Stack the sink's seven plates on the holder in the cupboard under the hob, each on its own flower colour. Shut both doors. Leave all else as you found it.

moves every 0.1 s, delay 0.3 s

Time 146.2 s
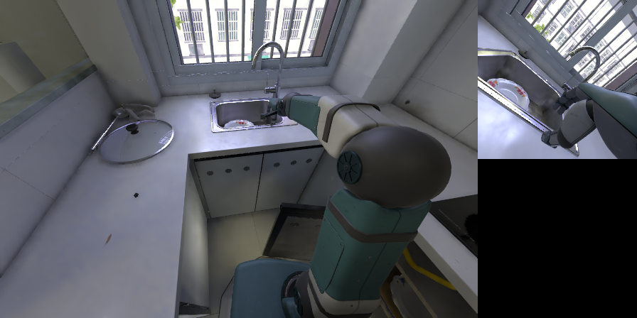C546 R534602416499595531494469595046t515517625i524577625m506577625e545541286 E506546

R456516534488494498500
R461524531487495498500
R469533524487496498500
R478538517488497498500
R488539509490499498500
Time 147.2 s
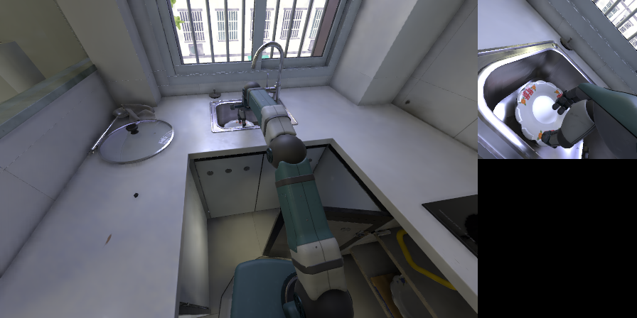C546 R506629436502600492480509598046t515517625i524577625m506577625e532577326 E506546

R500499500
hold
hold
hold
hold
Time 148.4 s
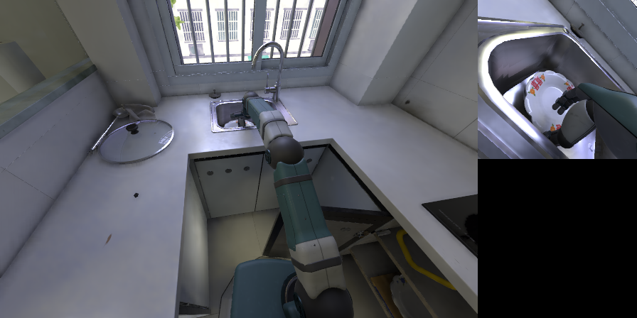C546 R507640435503599487480513597046t515517625i524577625m506577625e532579328 E506546

R500512500499500500500
R500511500499500500500
R500507500
hold
hold
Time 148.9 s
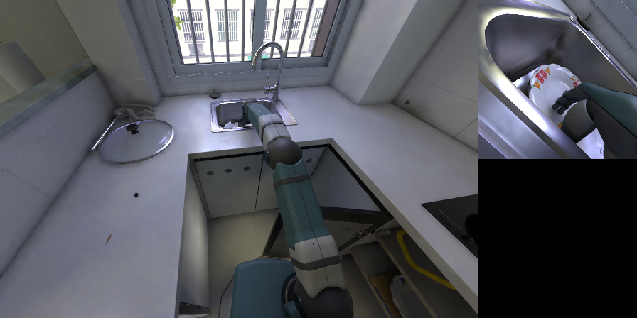C546 R507647435503599485481515597046t515517625i524577625m506577625e532582329 E506546

hold
Rt500507500i500495500m500496500
hold
Ri500495500m500496500
Rt500505500i500495500m500496500
Rt501500500i500495500m500501500
Rt500501500i501500500m500501500
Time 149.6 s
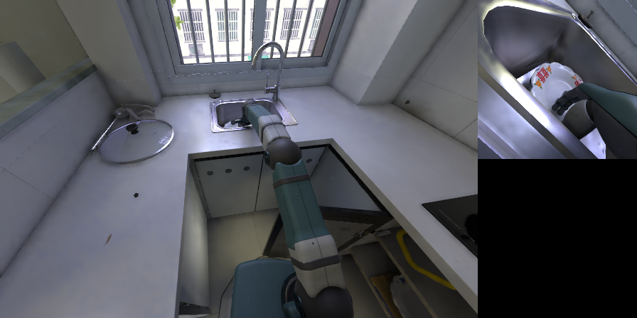C546 R507647435503599485481515597037t515522625i524573625m506574625e532582329 E506546

Rt501511497i500497499m500496499
Rt502521494i499493498m500490497
Rt502527491i498488497m500488496
Rt502525492m499488496
R500499501m499487496
R500495502500500500500
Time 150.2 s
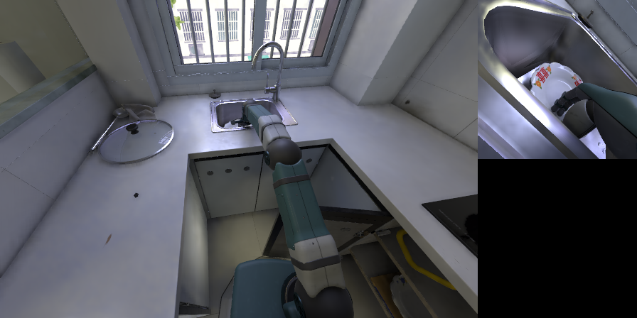C546 R507647435503599485481515597031t515525624i524570625m507572625e532581329 E506546

R500491503i499489497
R500489503501500500500
R500490503502500500500t502520494i499488497
R500488503503500501500
R500488503503500501500t501515496m500489496
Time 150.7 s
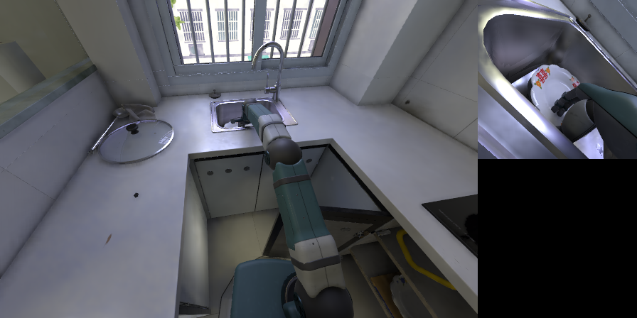C546 R507644436503599487480513597026t515529623i523569625m506571625e532581329 E506546

R500489503503500501500
R500488503504500501500
R500487503505500501500
R500487503505500501500
R500488503504500501500t501511497i499488497m499488496
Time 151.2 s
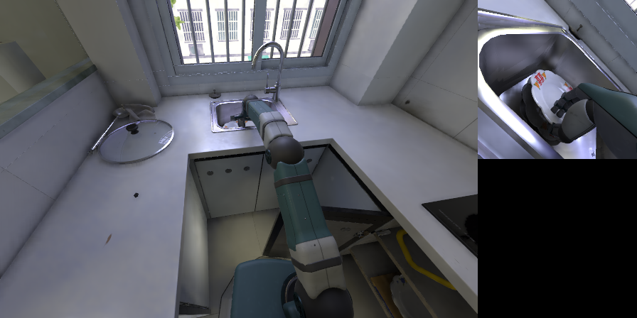C546 R506639438501600494481506598016t515536621i524565624m506568624e532577327 E506546

R500487502504500501500
R501487501505500501500i499489497m499489496
R501487501505500500500t501509497i498490497
R501487500505500500500m500492497
R500483500506500501500t501510497i499492498
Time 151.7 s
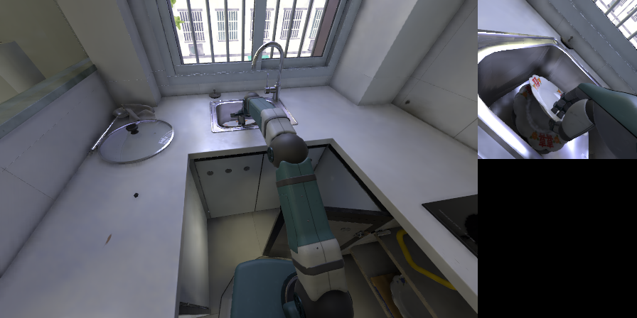C546 R506632440499600503481497598004t516542620i524560623m506561623e533572324 E506546

R501476498510500502500
R501469497513500502500t501512496i499493498m500494498
R501465494514500503500i498492497m500493498
R501463493514500503500t500512496i498491497m499491497
R502462492514500503500i498489496m499490496
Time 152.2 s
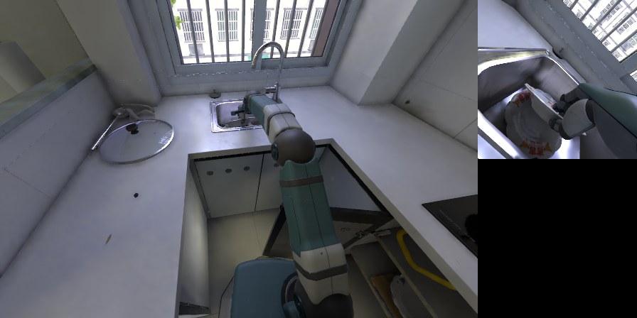C546 R506623440497598517480482597000t515543621i523556623m506557622e534563317 E506546

R503460490513500503500m499490495
R503458487512500503500
R503453484512500502500
R504450482511500502500
R506452477509500502500
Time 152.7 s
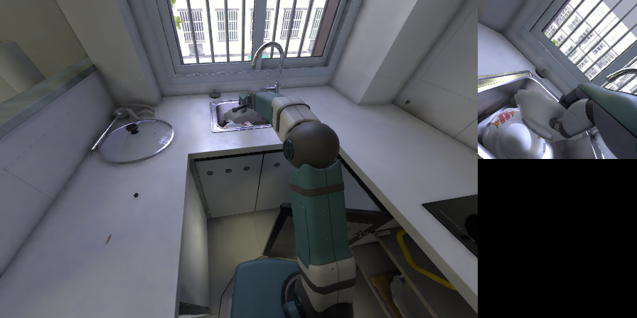C546 R507603437492591540482459589000t515543622i522556624m506557624e537551304 E506546

R510457470507501502500
R515464462506501501500
R519474456503502500500
R521484453
R522492451499502500500
